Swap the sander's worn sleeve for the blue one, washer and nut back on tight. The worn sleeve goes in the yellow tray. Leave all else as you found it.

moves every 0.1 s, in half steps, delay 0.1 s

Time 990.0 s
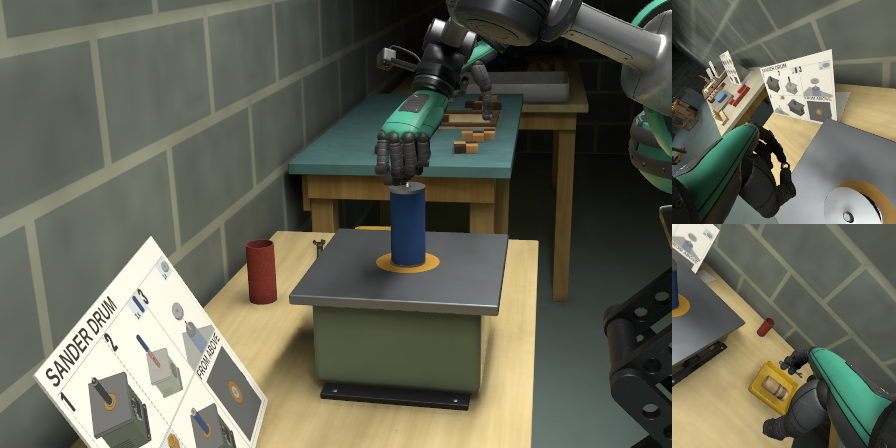C517 R557573651500600500400500508076t515501625i524592626m506592625r490540566l478539559e658554671 L521579551500600500560500580002t518466606i519443608m506456565r490458558l479459552e546511488

L511500567500462500500e509496593
L511504569500462500500e506514589
L510504565500464500500e510514582
L507502552500470500500e516506570
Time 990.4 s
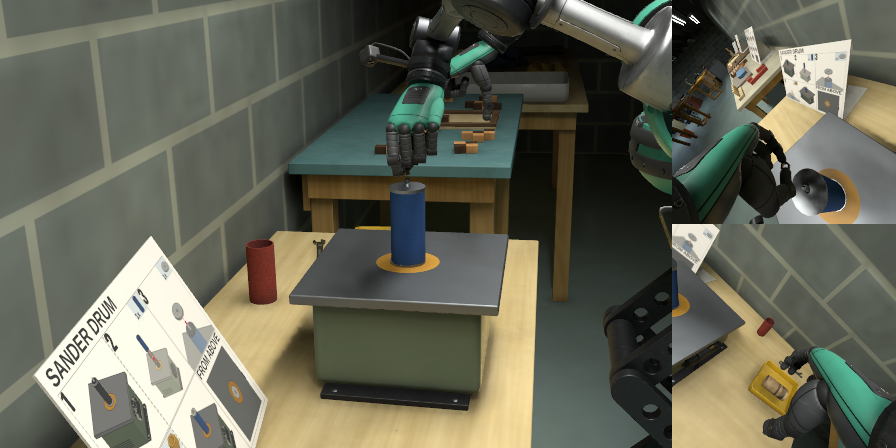C517 R557573651500600500400500508076t515501625i524592626m506592625r490540566l478539559e658554671 L523579565500600500537500593002t518466606i519443608m506456565r490458558l479459552e547510507

L505500536500474500500e513506552
L503498520500460500500e502522533
L502500508502440501500e489538523
L502504500500430500500e513502536
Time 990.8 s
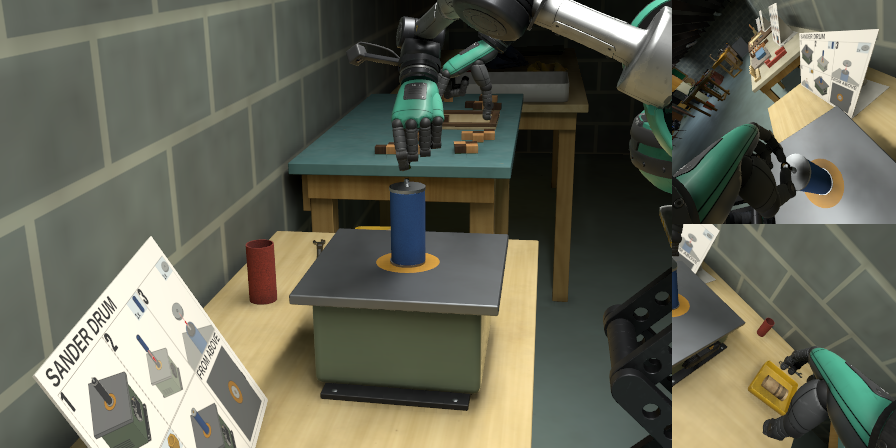C517 R557573651500600500400500508076t515501625i524592626m506592625r490540566l478539559e658554671 L524579571500600500512500599002t518466606i519443608m506456565r490458558l479459552e550512518

L500504498500432498500e549456556
L498496500500448502500e557446556
L499492502
L500496500502492500500
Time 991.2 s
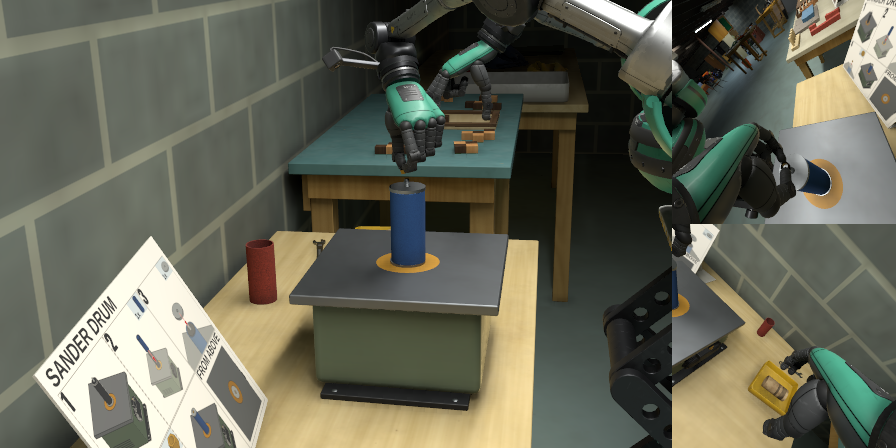C517 R557573651500600500400500508076t515501625i524592626m506592625r490540566l478539559e658554671 L524580572500600500471500596002t518466606i519443608m506456565r490458558l479459552e556508527

hold
L500500498500500500500
L500500500
L502500501t500495498i500504498
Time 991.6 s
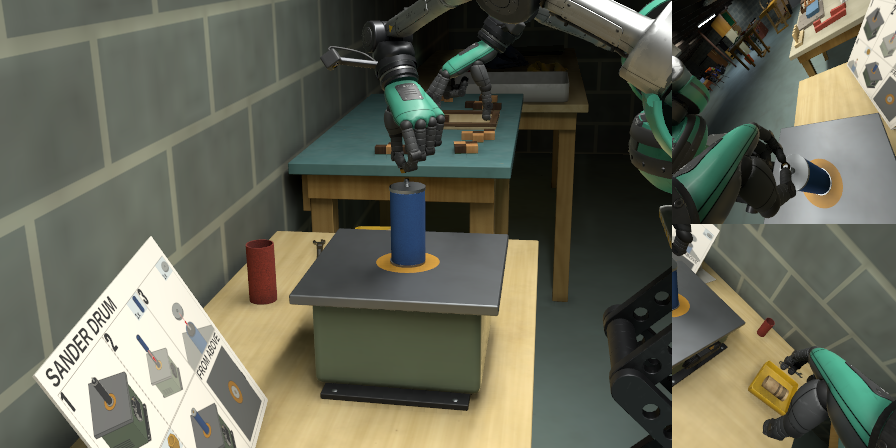C517 R557573651500600500400500508076t515501625i524592626m506592625r490540566l478539559e658554670 L524580571500600500469500595002t518466606i519443608m506456565r490458558l479459552e557508528

L504508499t501493497i501506497m500500499r500499499l500499499e503498505
L503516497e506498507
L501516498t501492496i502507496m500499498
L502514500r500499499
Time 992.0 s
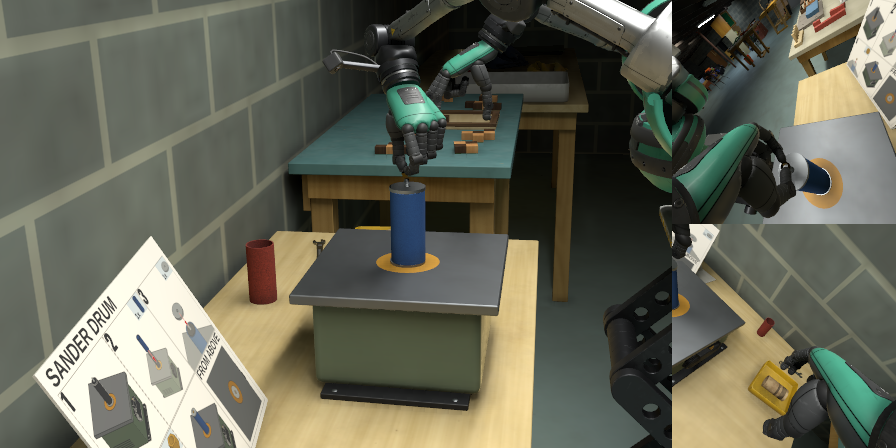C517 R557573651500600500400500508076t515501625i524592626m506592625r490540566l478539559e658554671 L525582571500600500470500595002t518466607i519443608m506456564r490457557l478458551e558507529

L502512500i501508496
L502512500
L502510500
L500510500
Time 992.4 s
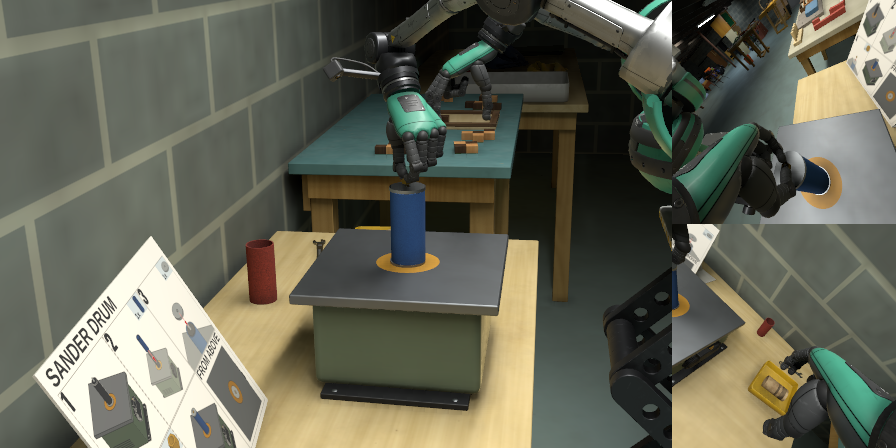C517 R557573651500600500400500508076t515501625i524592626m506592625r490540566l478539559e658554671 L525584571500600500470500595003t518466606i519443608m506455563r490457556l478458551e557508529

hold
hold
hold
L501508498500546498500t500491496e491496482
L501508496500590498500t501490495i502509495e476496454
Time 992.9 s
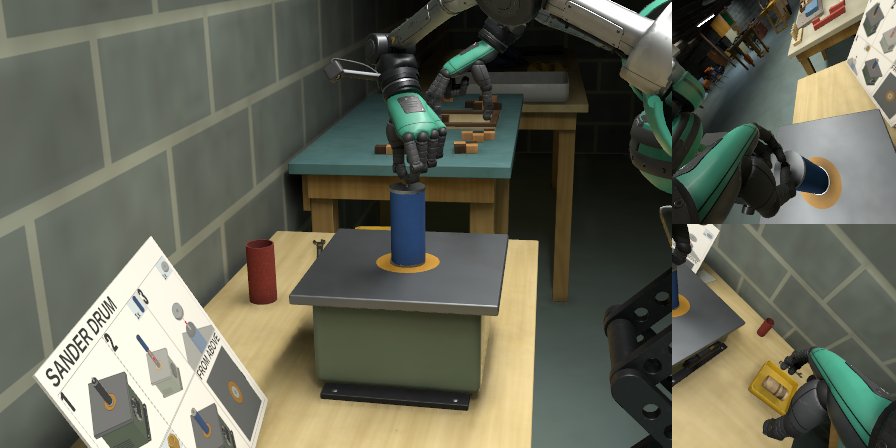C517 R557573651500600500400500508076t515501625i524592626m506592625r490540566l478539559e658554671 L525584571500600500470500595003t518466606i519443608m506455563r490457556l478458551e557509529

L503508495500616498500e462504429
L501508496501618498500e465502424
L499508496501620498500e482484426
L499508494500620500500e489478422
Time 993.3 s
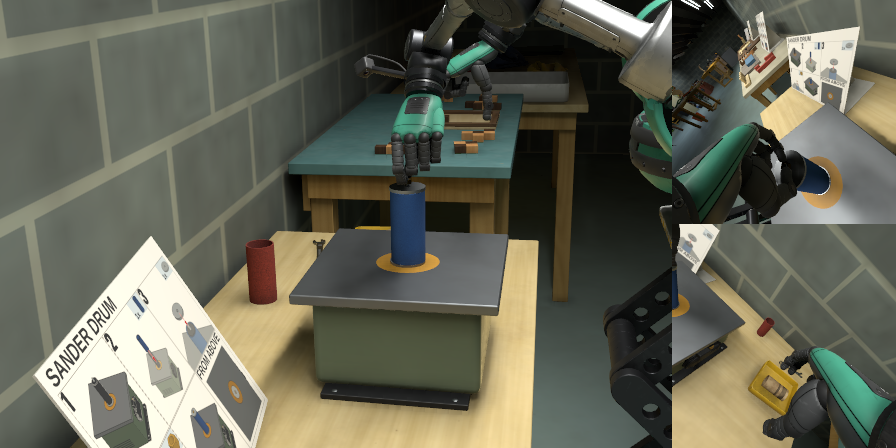C517 R557573651500600500400500508076t515501625i524592626m506592625r490540566l478539559e658554671 L525585571500600500537500593003t519466606i520443607m506455563r490457556l478458551e551508518

L500508494500620500500e483492407
L500508494500618498500
L500508494500618498500
R500498498500500500500 L501508496500618498500e497508389
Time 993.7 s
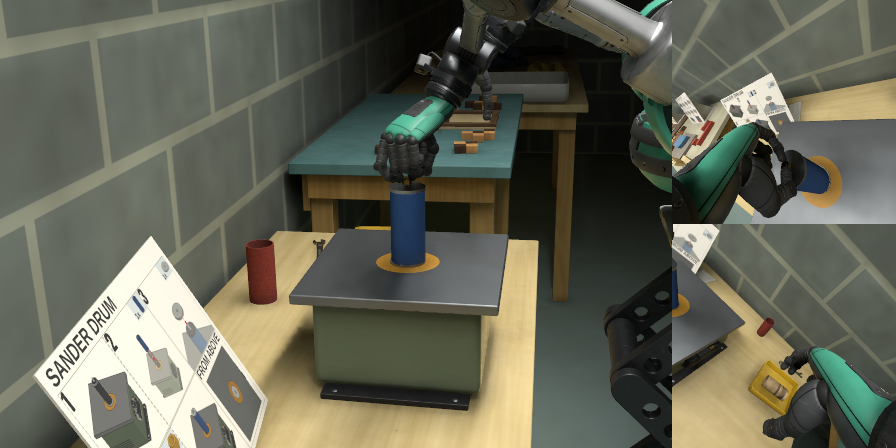C517 R557573651500600500400500508076t515501625i524592626m506592625r490540566l478539559e658554671 L524585571500600500593500536003t519466606i520443607m506455563r490457556l478458551e549505500

L501508496500620498500e501518388
L501508496500618500500e504528392
L501508496502610500500e504534408
L501508496502602500500e503536431
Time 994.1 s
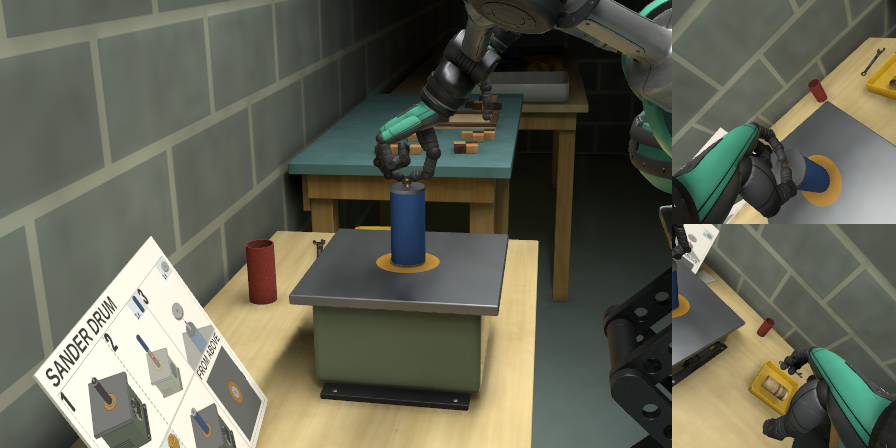C517 R557573651500600500400500508076t515501625i524592626m506592625r490540566l478539559e658554671 L523585571500600500590500457003t519466606i520442607m506455563r490457556l478458551e548508479

L501508496502594500500
L501508496500586500500
L501508496500582498500e488548478
L501508498500582498500e483556490
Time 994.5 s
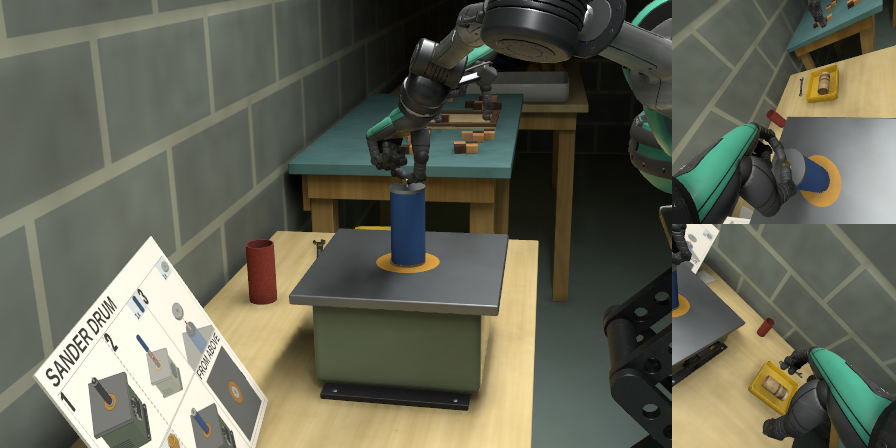C517 R557573651500600500400500508076t515501625i524592626m506592625r490540566l478539559e658554670 L523585571500600500545500411002t519465606i520442607m506455563r490457556l478458551e548515468

L501508498502586500500e478566501
L501508498502590500500e474570519
L501508498500602498500e471564542
L501508498500612498500e470552569
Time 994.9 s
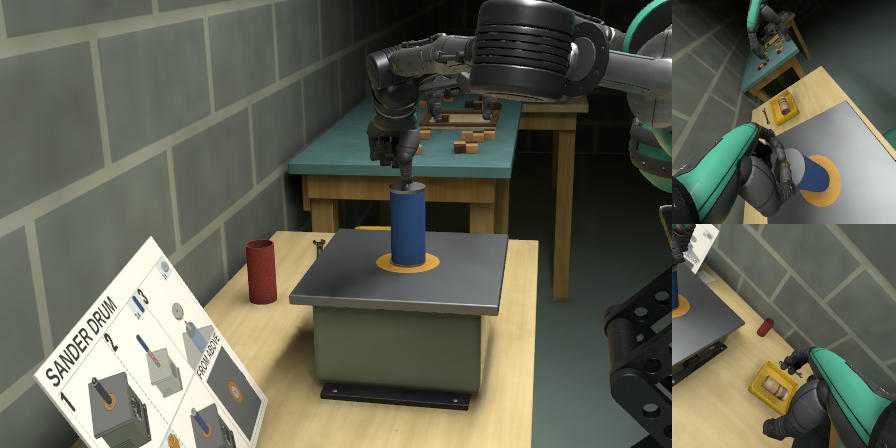C517 R557573651500600500400500508076t515501625i524592626m506592625r490540566l478539559e658554670 L523585572500600500489500401002t519465606i520442607m506455563r490457556l478458551e544526469

L501508498500618498500e473542589
L501508498502620500500e478534602
L501508498502620500500e486524611
L501508498500620498500e498512616
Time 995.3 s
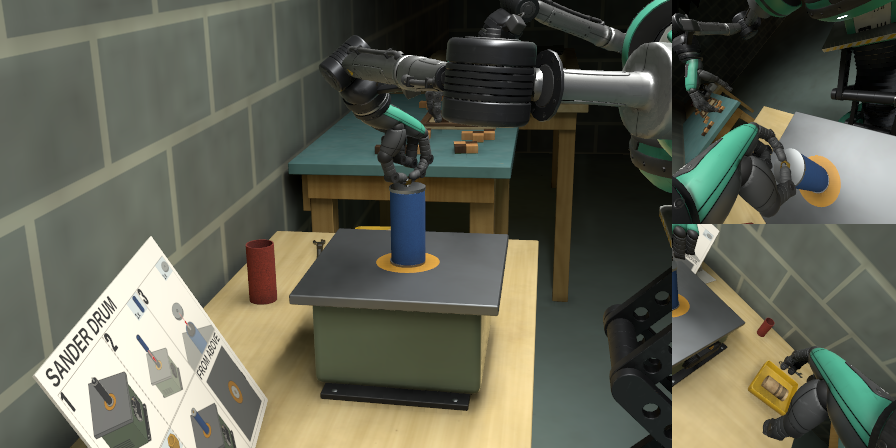C517 R557573651500600500400500508076t515501625i524592626m506592625r490540566l478539559e658554670 L524585572500600500422500437002t518465606i520442607m506455563r490457556l478458551e539535485

L501506498498618499500e507502618
L503506497498614500500
L501506498500578500500
L501506498500536498500
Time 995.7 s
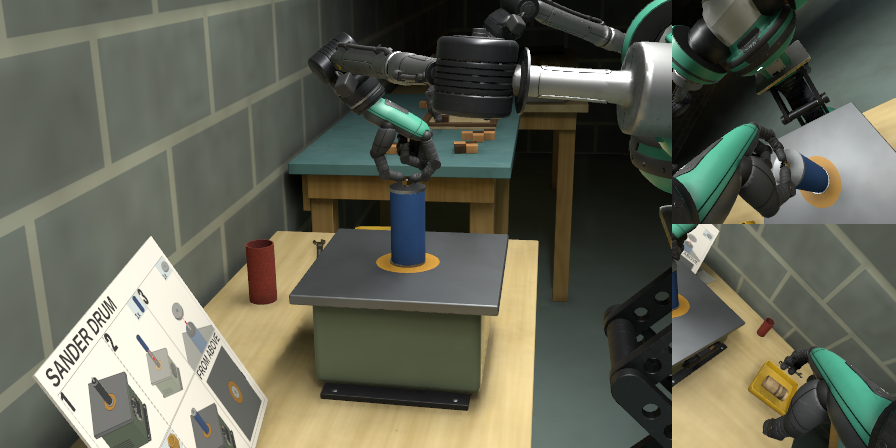C517 R557573651500600500400500508076t515501625i524592626m506592625r490540566l478539559e658554671 L524585572500600501402500521002t518466606i520442608m506455563r490457556l478458551e540536510

hold
hold
R500500500
Lt500495498i500506498
Lt500499500i500501500
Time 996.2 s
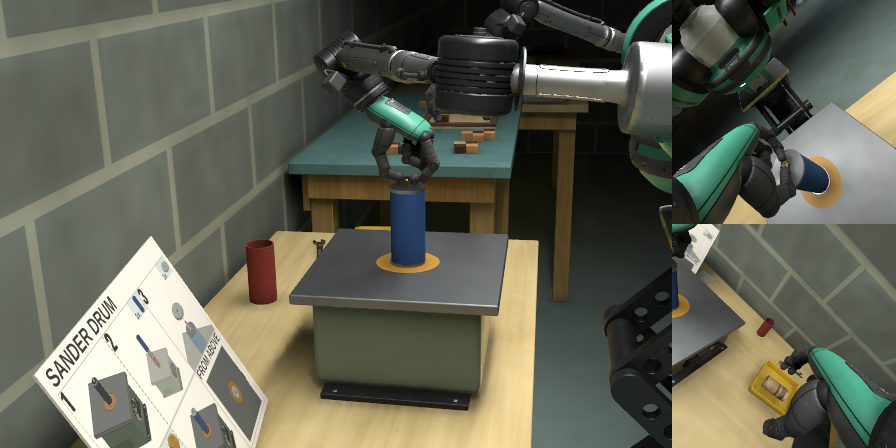C517 R557573651500600500400500508076t515501625i524592626m506592625r490540566l478539559e658554670 L524585572501600500404500528002t518466606i520442608m506455563r490457556l478458551e541536511

Lt500501500i500499500
Lt500502500i500498500
Lt500503500i500497500
Lt500504500i500497500
Lt500506502i499494500m500501504r500501502l500501501
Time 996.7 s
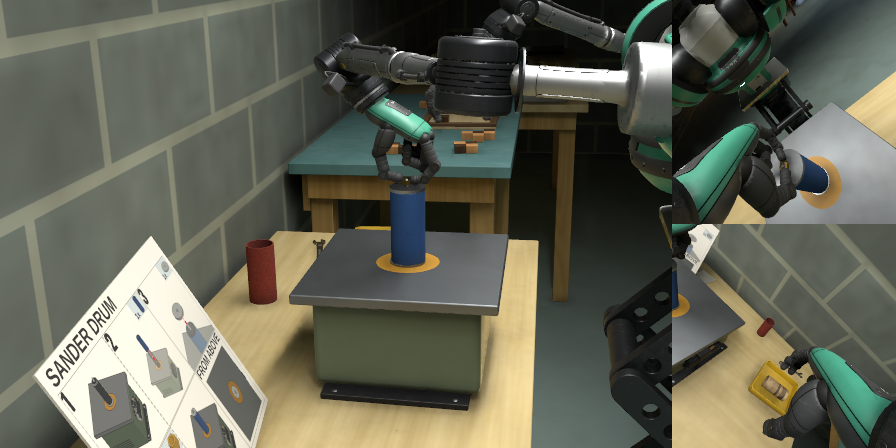C517 R557573651500600500400500508076t515501625i524592626m506592625r490540566l478539559e658554670 L525586572501600500404501528005t518468606i520440608m506455563r490457556l478458551e541536511

Lt500503501m500501506r500502506l500500503
Li498496500r500501504l500501504
Lm500500506r500502506
L498500500500480502500t499500500i499500500m500500505r500501505l501502504
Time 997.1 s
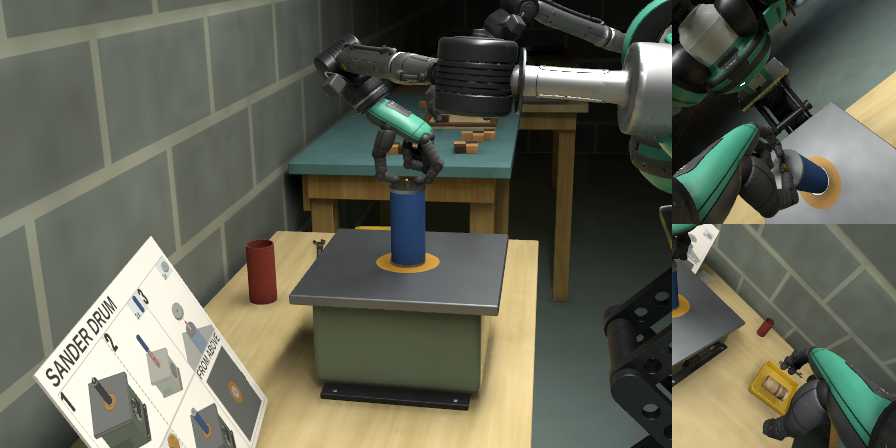C517 R557573651500600500400500508076t515501625i524592626m506592625r490540566l478539559e658554670 L525586572501600500404501528012t518472607i518434608m506456568r490458561l478459555e541537511

L498500500499438502500m500501505r500502503e492498451
L498500499500402500500r500500502l501501503
L497498497500386500500r500500501e490496395
L497500497502382500500l500500502
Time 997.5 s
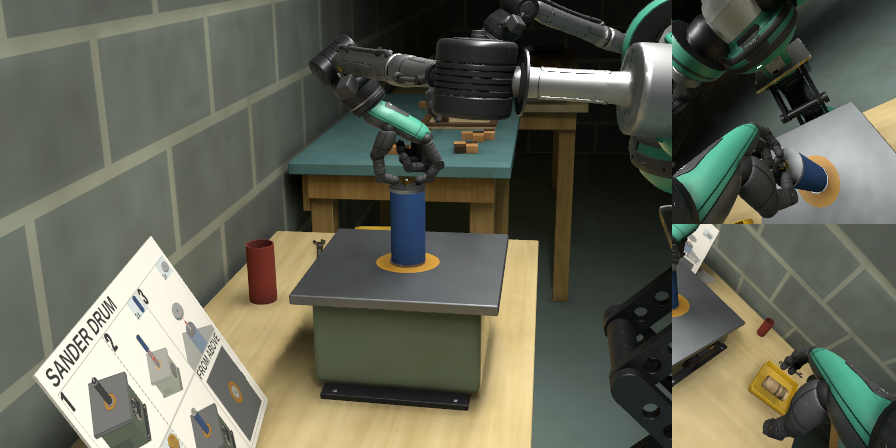C517 R557573651500600500400500508076t515501625i524592626m506592625r490540566l478539559e658554670 L524586572500600500402500483012t517472607i518434608m506457574r490460565l479461558e539537497

L500498498502382500500e508486383
L500498498502382500500
L500498498500384500500e526464399
L500498498502388501500
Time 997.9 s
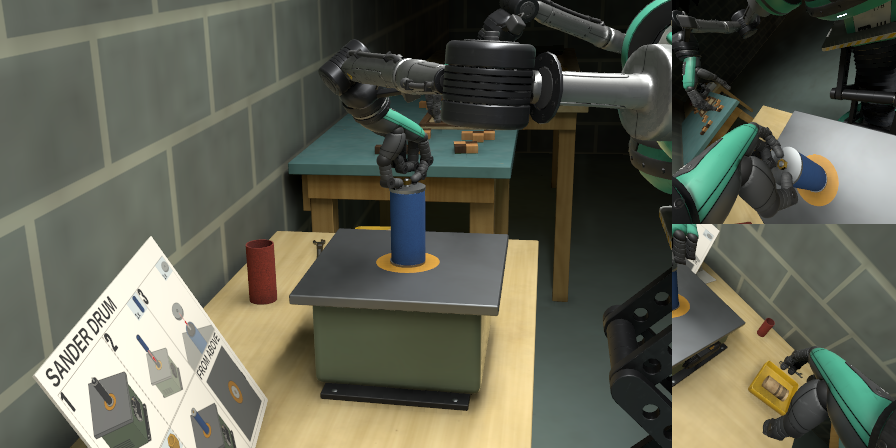C517 R557573651500600500400500508076t515501625i524592626m506592625r490540566l478539559e658554670 L523586571500600499437499423012t517472607i518434608m506457574r490460566l479461560e540534480

L501498498502396501500e533436442
L503498497502404501500e533420467
L501498498502412501500
L501500498500418502500
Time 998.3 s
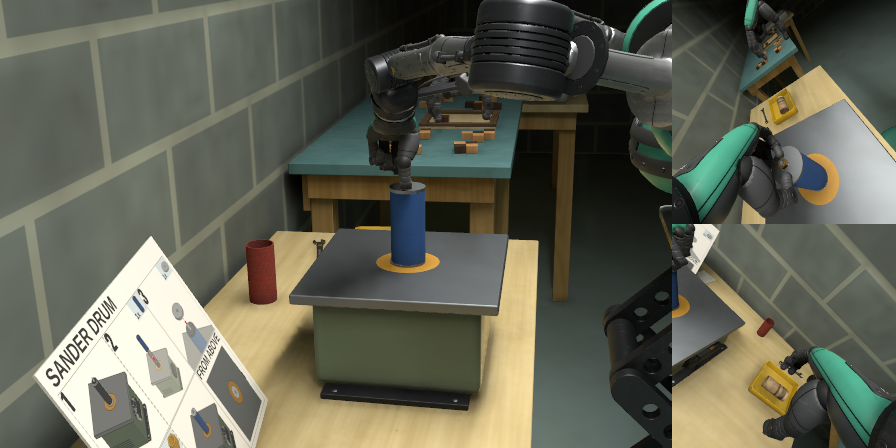C517 R557573651500600500400500508076t515501625i524592626m506592625r490540566l478539559e658554670 L523586571500600499505499400012t517472607i518434608m506457574r490460566l479461560e546522468

L501498498500420500500
L501498498500418500500e509464520
L502500500498414500500e491500523
L502498500499406502500
